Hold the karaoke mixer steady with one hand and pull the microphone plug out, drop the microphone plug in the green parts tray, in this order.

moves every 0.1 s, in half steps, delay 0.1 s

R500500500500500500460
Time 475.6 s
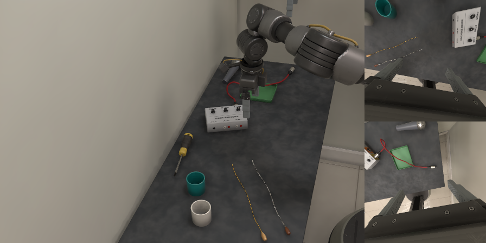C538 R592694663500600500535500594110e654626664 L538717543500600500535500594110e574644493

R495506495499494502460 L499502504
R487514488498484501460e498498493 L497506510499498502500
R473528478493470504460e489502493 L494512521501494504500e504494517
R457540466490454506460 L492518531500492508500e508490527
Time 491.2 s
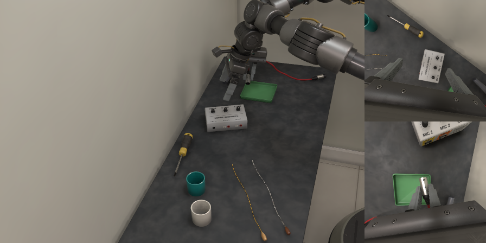C538 R546752634485598488401487510017e618666648 L520726581462593498496500600110e578658532

R513530507499484512500
R514536510500480516500
R514538510500480516500
R511534507500482515500
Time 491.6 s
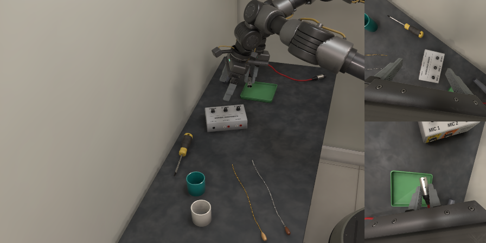C538 R548757636480597487402480500017e621668655 L520726581462593498496500600110e578658531

R510534503500488508500
R508534502
R506532502
R503528503
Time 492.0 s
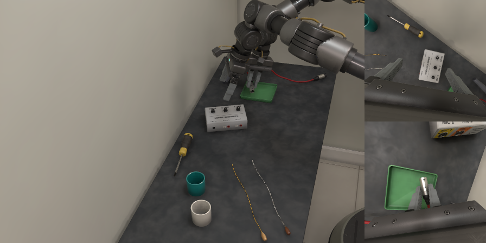C538 R550764637475596485404474492017e624671661 L520726581462593498496500600110e578658531

R503518503
hold
hold
R501498498
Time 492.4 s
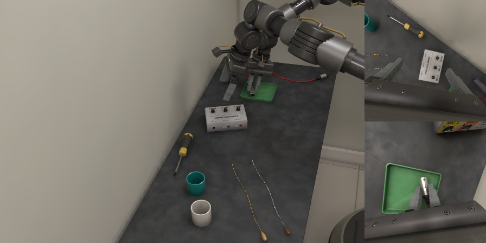C538 R551768637475596485404474492017e624674661 L520726581462593498496500600110e578658531

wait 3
R500500500502500501522
hold
R500500500500500500500
hold
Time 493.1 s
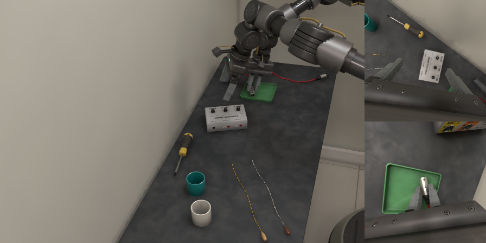C538 R551768637475596485404474492017e623674661 L520726581462593498496500600110e578658532

hold
hold
R502496501
R506478502
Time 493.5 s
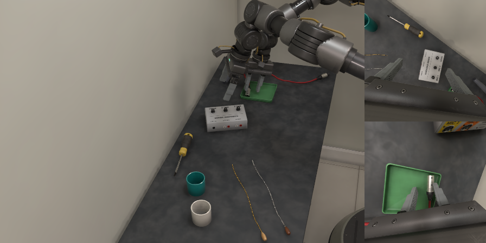C538 R550768637475596485404474492039e623674661 L520726581462593498496500600110e578658532

R513456505
R522424512
R531404516
R543394519e550420531
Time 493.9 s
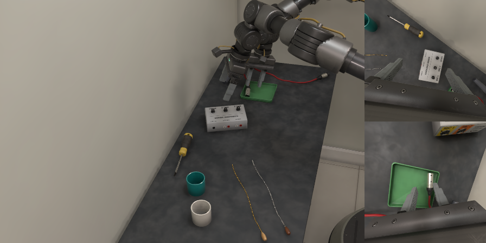C538 R552762638475596485404474492039e626669664 L519727581462593498496500600110e578658531

R552402522
R551422519
R538442514
R521470507
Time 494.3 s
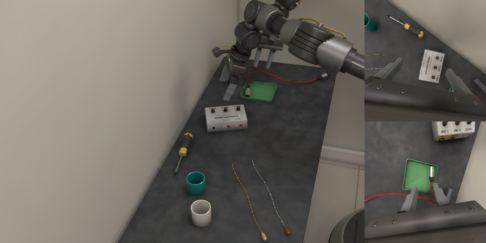C538 R560743642475596485404473492039e636655670 L520726581462593498496500600110e578658532

hold
hold
hold
hold
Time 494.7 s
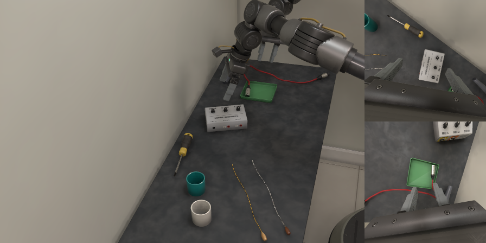C538 R564737643475596485404474492039e639652672 L520726581462593498496500600110e578658532

hold
hold
hold
hold
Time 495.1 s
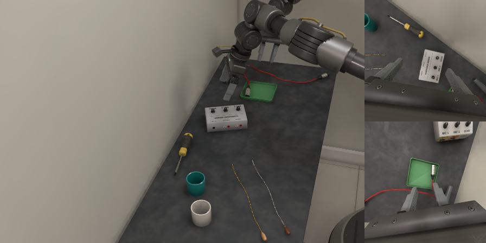C538 R564738643475596485404474492039e639652672 L520726581462593498496500600110e578658531

hold
hold
hold
hold
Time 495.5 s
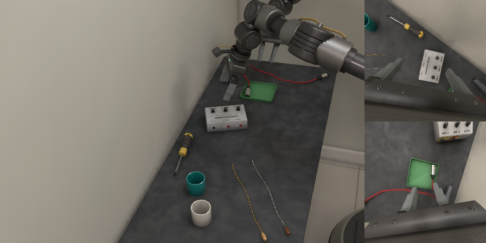C538 R564738643475596485404474492039e639652672 L520726581462593498496500600110e578658531

done
